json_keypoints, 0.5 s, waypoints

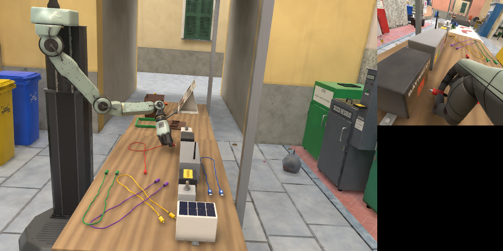R 9 651 34, 4 39 -92, 100 -8 1, 1, tips 22 41 129, 24 68 131, 8 54 74, -14 52 66. Base. Camera 1723 696 697, -96 3 -29, 1 100 7
{"arm": {"points": [4.1, 604.1, 144.4, -1.1, 651.8, 33.9, 19.7, 650.2, 34.2], "thumb": [22.4, 41.0, 128.7], "index": [24.4, 67.7, 131.0], "middle": [8.0, 54.3, 74.4], "ring": [-13.6, 52.2, 66.1]}, "base": [0.0, 0.0, 0.000]}

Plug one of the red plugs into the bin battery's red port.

{"arm": {"points": [4.7, 630.6, 146.8, 0.3, 674.6, 34.8, 20.2, 673.0, 35.2], "thumb": [24.4, 53.0, 122.7], "index": [26.4, 57.5, 125.6], "middle": [8.0, 54.4, 74.3], "ring": [-13.6, 52.5, 66.8]}}
